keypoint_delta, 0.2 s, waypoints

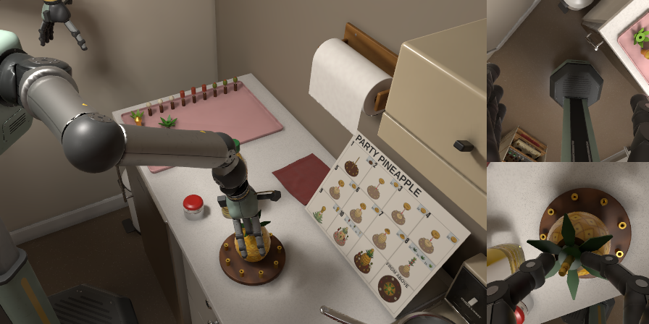R 27 953 800, 24 95 18, 2 18 -98, 25, tips 0 -22 144, 23 92 137, 0 20 144, -23 92 137. L -613 805 1474, 0 100 0, 94 0 -33, 126, tips 0 76 145, 23 -74 147, 0 -74 147, -23 -74 147. Base. Camera 1113, 0 68 73, 100 0 0

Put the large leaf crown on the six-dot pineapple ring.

R514501498474503510474507491t500500500i500500500m500510503r500500500 L501500500499500500499499500 B500500500
